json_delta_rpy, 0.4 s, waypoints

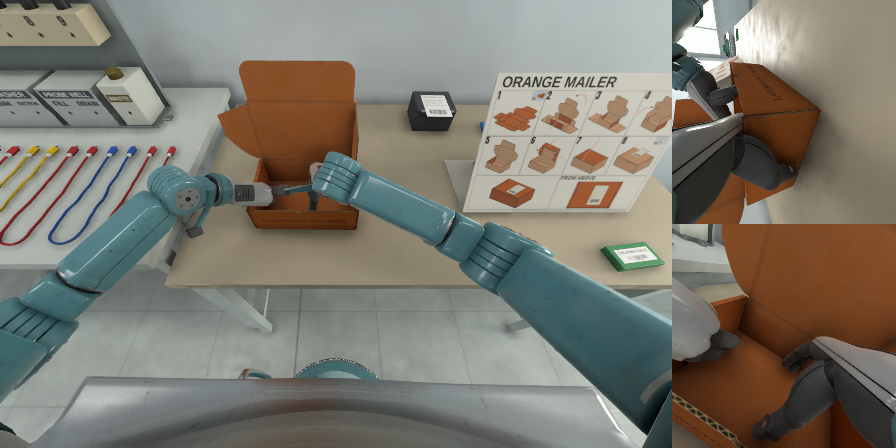R 546 67 27, 3 24 -97, 100 1 3, 88, tips 15 -5 124, 21 98 126, 4 98 125. L 556 196 25, 68 12 -72, -6 99 10, 4, tips 14 -37 123, 21 -56 123, 3 -56 125. Base. Head 1 57. Camera 158 1 500, 55 1 -84, 2 -100 0

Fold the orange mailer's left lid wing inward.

{"right": {"position": {"x": -0.8, "y": -0.1, "z": 0.6}, "thumb": {"thumb_x": 0.1, "thumb_y": 0.7, "thumb_z": 0.0}, "index": {"index_x": 0.0, "index_y": 0.2, "index_z": 0.0}, "middle": {"middle_x": 0.0, "middle_y": -0.5, "middle_z": -0.1}}, "left": {"position": {"x": 0.1, "y": 0.1, "z": -0.4}, "rotation": {"roll": 0.0, "pitch": -0.4, "yaw": 0.0}, "grip": 0.00, "thumb": {"thumb_x": 4.0, "thumb_y": -36.1, "thumb_z": -20.0}, "index": {"index_x": -1.0, "index_y": 19.0, "index_z": -9.0}, "middle": {"middle_x": 1.6, "middle_y": 15.0, "middle_z": -8.0}}, "base": {"forward": 64.2, "left": 7.7, "turn_left": 0.0}}
